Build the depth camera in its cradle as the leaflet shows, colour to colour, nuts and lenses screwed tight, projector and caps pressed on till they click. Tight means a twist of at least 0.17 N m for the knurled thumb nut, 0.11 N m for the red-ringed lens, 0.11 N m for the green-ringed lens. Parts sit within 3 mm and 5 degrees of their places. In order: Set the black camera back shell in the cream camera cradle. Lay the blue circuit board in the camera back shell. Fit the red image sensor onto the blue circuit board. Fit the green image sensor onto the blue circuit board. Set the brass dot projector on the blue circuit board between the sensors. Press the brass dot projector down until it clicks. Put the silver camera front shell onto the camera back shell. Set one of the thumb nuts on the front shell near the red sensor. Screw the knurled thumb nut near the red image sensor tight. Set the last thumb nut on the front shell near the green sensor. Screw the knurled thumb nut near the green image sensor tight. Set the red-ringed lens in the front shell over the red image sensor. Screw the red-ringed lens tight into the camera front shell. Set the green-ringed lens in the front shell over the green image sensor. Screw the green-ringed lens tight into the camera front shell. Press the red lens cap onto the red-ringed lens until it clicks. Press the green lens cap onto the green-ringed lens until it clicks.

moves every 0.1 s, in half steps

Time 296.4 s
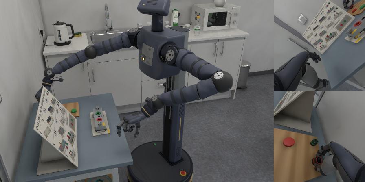C528 R347716601500600500465500406022t515527624i524563626m506564625r490540560l479539554e418644661 L486695497475594475595529513066t515494625i524413625m507413625r490460566l479461559e590621491

R504464499499498502500r500501497l500501498
R519456494497484511500l500501498
R545466491495464525500t502517495
R565478487493448533500t502518495i499491497r499501498l500501499
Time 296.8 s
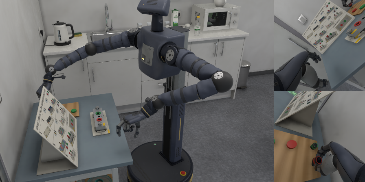C528 R351709599491600498478495403022t515527624i523563625m506564625r490541557l479540552e418641672 L486695496475594475595529513066t515494625i524413625m507413625r490460566l479461559e590621491

R575488484493440533500t502519494i499490497m500492497l500501499
R578494481498434528500t502520494i499489497r499501499
R579494476505432524500r500501499
R580494476508432520500
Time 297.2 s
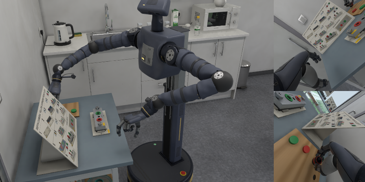C528 R367706595472595487526495403021t515527624i524563626m506564625r490542556l478541551e420642682 L486695497475594475595529513066t515494625i524413625m507413625r490460566l479461559e590621491

R582492475511430516500
R583492477515430514500e493486483
R580490476515430514500e491482476
R580492476515430514500
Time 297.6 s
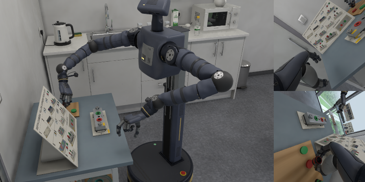C528 R382705591469593482565507424021t515527624i525563626m506564625r490543556l478541551e419639680 L486694497475594475595529513066t515494625i524413625m507413625r490460566l479461559e590621491

R580492474517432514500
R579492472517432514500
R577492471516432512500
R576492469516430510500
